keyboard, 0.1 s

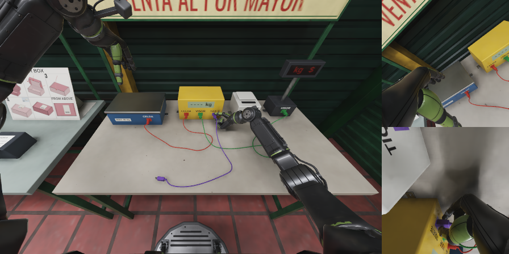R 149 494 577, -69 9 72, 0 99 -12, 5, tips 14 34 124, 15 64 126, 6 45 62, -10 43 56, -22 42 51. L -222 183 440, 0 100 0, 0 0 -100, 96, tips 15 12 123, 21 -106 124, 4 -106 125, -13 -107 122, -28 -104 102. Base. Camera 1342, 0 71 70, 100 0 0

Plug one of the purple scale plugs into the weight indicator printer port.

R> d2 r1 s3 z10 index 0 -1 0 middle 0 0 2 ring 0 0 1 little 0 0 1
